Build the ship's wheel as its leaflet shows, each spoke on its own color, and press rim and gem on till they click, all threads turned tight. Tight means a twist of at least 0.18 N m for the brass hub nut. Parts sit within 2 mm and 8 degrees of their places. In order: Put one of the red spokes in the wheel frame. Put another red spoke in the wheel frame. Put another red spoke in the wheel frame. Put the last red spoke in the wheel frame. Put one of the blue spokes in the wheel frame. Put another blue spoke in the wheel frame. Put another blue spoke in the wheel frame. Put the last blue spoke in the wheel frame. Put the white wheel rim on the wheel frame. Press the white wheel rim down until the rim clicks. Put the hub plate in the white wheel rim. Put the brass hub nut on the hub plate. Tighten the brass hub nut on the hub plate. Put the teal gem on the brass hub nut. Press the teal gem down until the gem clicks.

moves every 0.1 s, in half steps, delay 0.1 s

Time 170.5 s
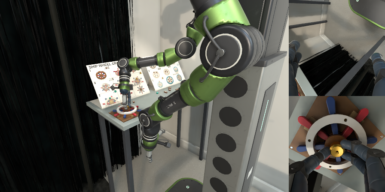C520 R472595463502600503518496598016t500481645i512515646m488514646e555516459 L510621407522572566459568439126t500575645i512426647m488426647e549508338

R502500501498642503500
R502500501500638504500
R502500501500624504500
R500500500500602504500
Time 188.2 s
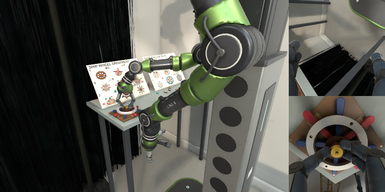C520 R472595464500600499599500510016t500481645i512513645m488516646e572522453 L511621408522572566459568439126t500575645i512426647m488426647e549508338

hold
hold
R501498498t500506498i500496498m500494498
R501496498502498501500t500499500i500499500m500499500
R501496498500496500500t500498500i500502500m500502500
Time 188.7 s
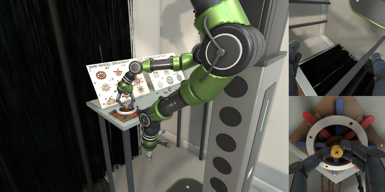C520 R472595464500600500600500510017t500481645i512514645m488516646e573522453 L511621408522572566459568439126t500575645i512426647m488426647e549508338

R501496498500494500500t500498500i500503500m500503500
R501498498500488500500t500498500i500504500m500504500
R503498499500478500500t500498500
R503500499500458500500
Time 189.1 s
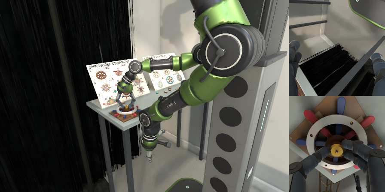C520 R472595463500600500599500514024t500478645i512517646m488519646e573522453 L511621407522572566459568439126t500575645i512426647m488426647e549508338

R503500499500436500500t500501500i500503500m500502500
R502500501500410500500t500500501i500504500m500502500
R502498501500390500500t500500501
R500498500499378502500t500499500i500502501
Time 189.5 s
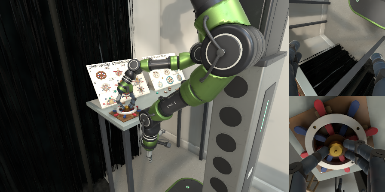C520 R472595463501600500586499551027t500477645i512521646m488522646e570521454 L511621407522572566459568439126t500575645i512426647m488426647e549508338

R500500500499374502500t500500499
R500500500499372502500
R500498500500372500500
R501498498498372499500
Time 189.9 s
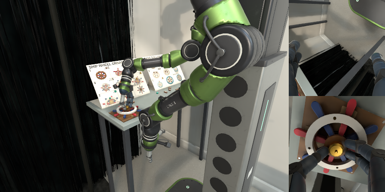C520 R472595463500600501530499595028t500477645i512522646m488522646e560518458 L511621408522572566459568439126t500575645i512426647m488426647e549508338

R503498499498372499500
R503498499499372497500
R503498499501372498500
R502498501501372498500
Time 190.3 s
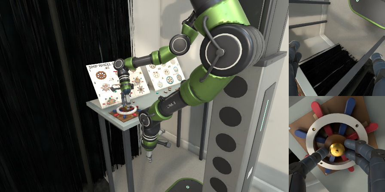C520 R472595463499600500458500591028t500477645i512522646m488523646e546511461 L511621408522572566459568439126t500575645i512426647m488426647e549508338

R502500501501372498500
R503500499501370498500
R503498499503370499500
R503500499503370499500
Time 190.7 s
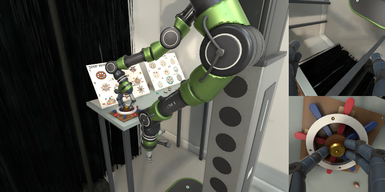C520 R472595464499600499407500538028t500477645i512522646m488523647e534503459 L510621408522572566459568439126t500575645i512426647m488426647e549508338

R503500499503372499500
R502500501503372499500m500498500
R503500502504374500500i500500499
R503500502504386500500
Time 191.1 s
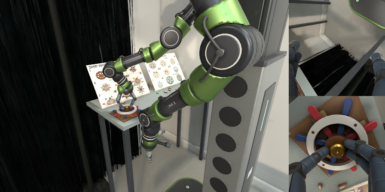C520 R472595464500600498406500466029t500477645i512522646m488524647e533502454 L510622407522572566459568439126t500575645i512426647m488426647e549508338

R503500502504406500500
R502498501503440502500m500497499
R502498501502470501500i500500501
hold
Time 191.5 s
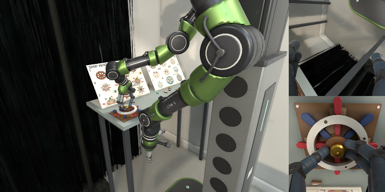C520 R472595464501600500434500425028t500477645i512522645m488524647e540508450 L511621407522572566459568439126t500575645i512426647m488426647e549508338

Rm500497499
hold
Rm500497499
Rt500503501i500496501m500499500
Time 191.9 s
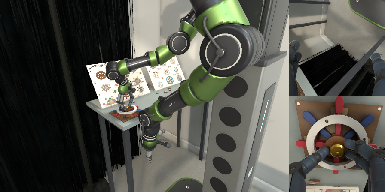C520 R472595464500600500436500424028t500477645i512522646m488523647e541509450 L510621407522572566459568439126t500575645i512426647m488426647e549508338

Ri500496500
Rt500504501i500495500m500500501
Rt500499500i500494500m500501500
Rt500506498i500496499m500495499
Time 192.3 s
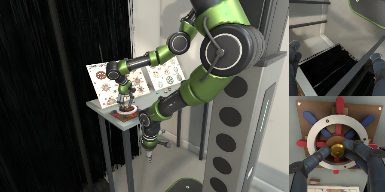C520 R472595464500600500435500424024t500479646i512518647m488523647e541509450 L511621407522572566459568439126t500575645i512426647m488426647e549508338

Rt500507497i500495498m500494498
R503502499500508500500t500509497i500495498m500493498
R503504499500526500500i500494498m500495499
R503506499500552500500t500509497m500495499
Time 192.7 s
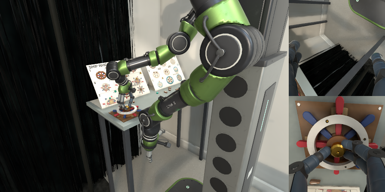C520 R472595464500600500434500425020t500480645i512516646m488519646e541509450 L511621407522572566459568439126t500575645i512426647m488426647e549508338

R503508499500580500500t500510497i500493498m500495499
R503508499500598500500m500495498
R503508499500608500500t500512496i500493498m500494498
R502508501500612500500i500493498
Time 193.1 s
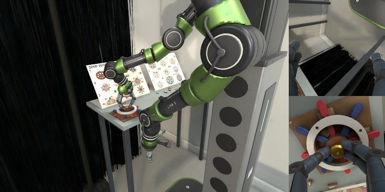C520 R472595463500600500408500461019t500480645i512515645m488517645e535504452 L511621407521572566459568439126t500575645i512426647m488426647e549508338

R503508502498614499500t500514495i500492498m500493498
R503508502498614499500
R504508500498614499500t500515494i500491497m500492498
R504508500500614500500
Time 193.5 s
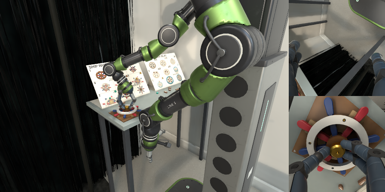C520 R472595463500600500403500524018t500480645i512515645m488517645e531500457 L511621407521572566459568439126t500575645i512426647m488426647e549508338

R504508500499614502500t500517493i500490497m500491497
R504508500499614502500
R504506500497614501500t500519493i500489497m500490497
R504506500497610501500
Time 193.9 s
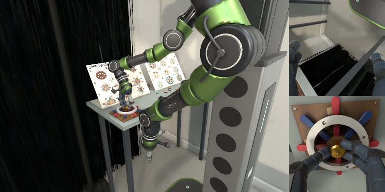C520 R472595463500600501437499578018t500480645i512515645m488517645e537505461 L511621407522572566459568439126t500575645i512426647m488426647e549508338

R504506500497600501500t500520492i500487496m500489497
R504506500497588501500
R504506500498574499500t500522491i500486495m500488496
R504506500498564499500
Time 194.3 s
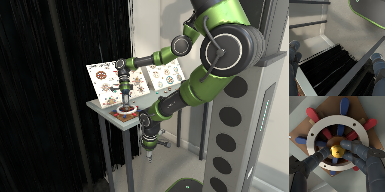C520 R472595463500600500487500599018t500480645i512514645m488516645e548512461 L511621407522572566459568439126t500575645i512426647m488426647e549508338

R506506501500556500500t500523490i500486495m500486495
R507506500500546500500t500524489i500486494m500485494
R509506501500530500500
Rt500525488i500486494m500483494
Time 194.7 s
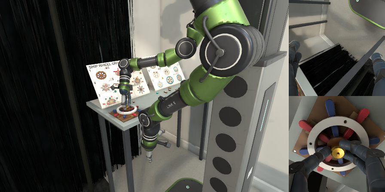C520 R471595463500600500517500599017t500481645i512513645m488518645e554515460 L510621407522572566459568439126t500575645i512426647m488426647e549508338

Rt500526488i500485494
hold
Rt500527487i500484493m500482494
Rt500528486m500481493
R512502500t500523490i500488495m500485495
R512496500t500510496i500499499m500495499
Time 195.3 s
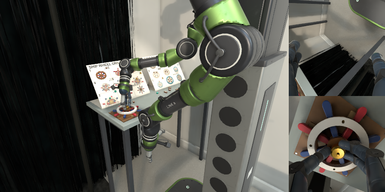C520 R471595463500600499521501598017t500481645i512512645m488518645e555516460 L510621407522572566459568439126t500575645i512426647m488426647e549508338

R512494500500500500500t500498500i500509501m500504501
R510496499500498500500t500495501i500512502m500505502
R509498501500494500500t500494501i500512502m500505502
R504498500502488501500i500508501m500503501
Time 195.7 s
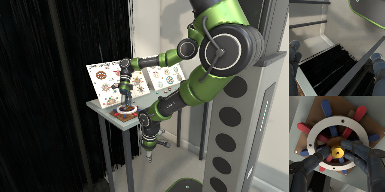C520 R472595463500600499520501598023t500479645i512518646m488520646e556516460 L510621408522572566459568439126t500575645i512426647m488426647e549508338

R502498501502474501500t500499500i500502500
R500500500500460500500i500499500
R500502500500452500500
R501502498500450500500
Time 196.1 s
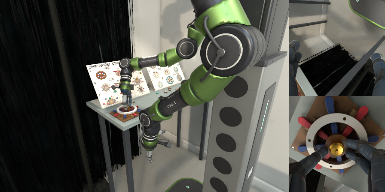C520 R472595463500600500508500600031t500475646i512524647m488523647e554515460 L511621408522572566459568439126t500575645i512426647m488426647e549508338

R503500499500462500500
hold
hold
hold
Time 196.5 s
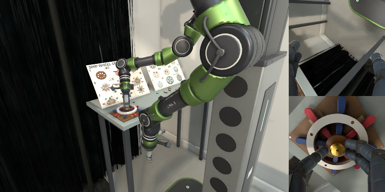C520 R472595463500600500485500599030t500475646i512523647m488523647e549513461 L511621408522572566459568439126t500575645i512426647m488426647e549508338

hold
Rt500505500i500495500m500495500
hold
Rt500505500i500495500m500495500
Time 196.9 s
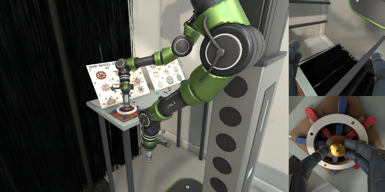C520 R472595463500600500484500599026t500478646i512521647m488521647e549513461 L511621408522572566459568439126t500575645i512426647m488426647e549508338

Rt500505500i500495500m500495500
Rt500501500i500495500m500495500
Rt500505498i500497499m500498499
Rt500517493i500488495m500490496
Rt500527487i500480491m500482492
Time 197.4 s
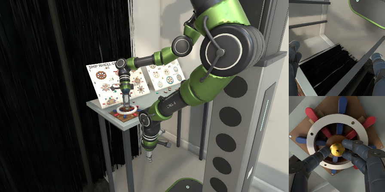C520 R472595463500600500484500599019t500480646i512518647m488516647e549513461 L511621407522572566459568439126t500575645i512426647m488426647e549508338

Rt500530484i500477490m500480491
R502500501t500531483i500476489m500479490
hold
Rt500531483m500479490
R502500501502504501500
R502502501502512501500i500476489
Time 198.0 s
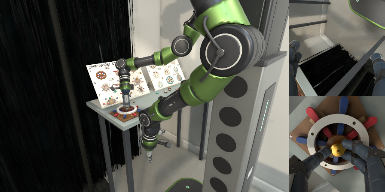C520 R472595463500600499484501599017t500482645i512517646m488514646e549512461 L511621407522572566459568439126t500575645i512426647m488426647e549508338

R502506501503522499500
R502508501503536499500
R502508501503546499500
R502508501502548501500
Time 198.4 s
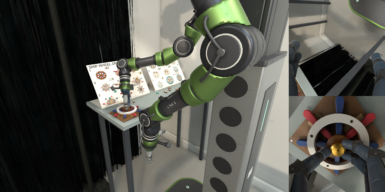C520 R472595463500600499497501600014t500483644i512516645m488514645e550513461 L511621407522572566459568439126t500575645i512426647m488426647e549508338

R503508499500544500500
R503508502500540500500
R503508502500534500500
R503508502500528500500
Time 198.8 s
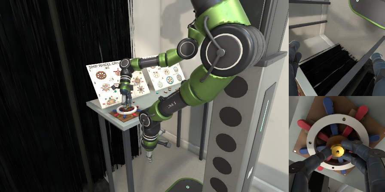C520 R472595463500600500521500598014t500484644i512516645m488514645e555516460 L511621407522572566459568439126t500575645i512426647m488426647e549508338

R503508502500520500500
R503508502500514500500
hold
hold
